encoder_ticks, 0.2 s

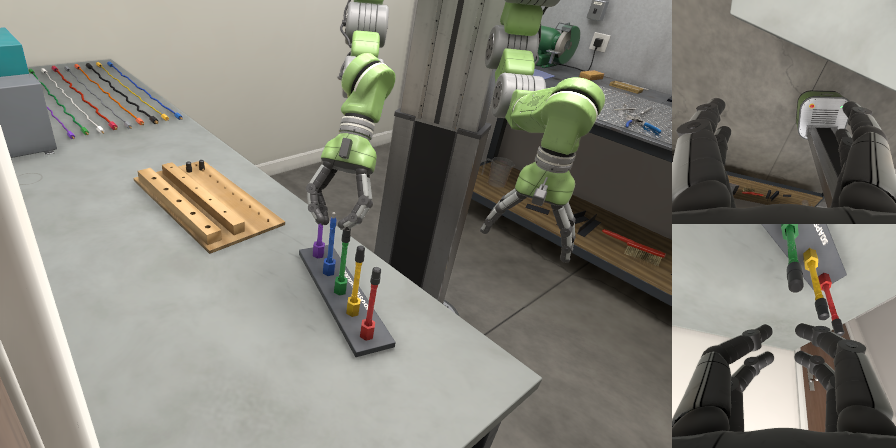R joints -29 25 21 67 143 93 77, 674 81 213, 56 13 -82, -22 98 1, 25, tips 18 -20 146, 18 21 146, -18 20 146, -18 -21 146. L joints 26 -16 71 57 122 145 -174, 451 376 179, 0 0 -100, 0 -100 0, 126, tips 18 74 147, 18 -74 147, -18 -74 147, -18 74 147. Torso joints 846. Base. Camera 1311 424 670, -74 -39 -54, -51 86 8
1723,2333,2281,2807,3676,3108,2927,25,18,-20,146,18,21,146,-18,20,146,-18,-21,146,2341,1868,2853,2692,3435,3703,70,126,18,74,147,18,-74,147,-18,-74,147,-18,74,147,846,0,0,2048

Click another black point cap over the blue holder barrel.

1754,2238,2317,2891,3638,3153,2928,25,18,-21,147,18,21,146,-18,20,146,-18,-21,146,2341,1869,2852,2692,3435,3701,71,126,18,74,147,18,-74,147,-18,-74,147,-18,74,147,846,0,0,2048
